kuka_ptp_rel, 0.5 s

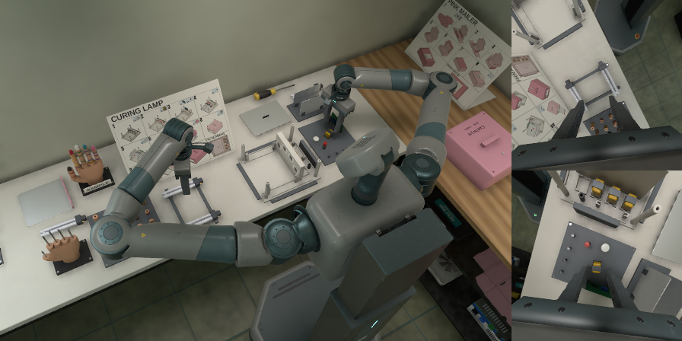R joints 83 55 -83 118 -93 93 -39, 526 -284 76, 0 0 -100, 98 22 0, 50. L joints 105 68 -90 126 -77 98 -52, 459 359 188, 0 0 -100, -94 35 0, 60. Torso joints 630. Base. Camera -354 589 1464, 49 -30 -82, -47 -88 4

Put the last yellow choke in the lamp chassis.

R: PTP_REL {A1 -2.75, A2 -0.10, A3 -1.08, A4 -0.23, A5 -2.94, A6 -2.22, A7 -3.62}
R: GRIP(34.8)
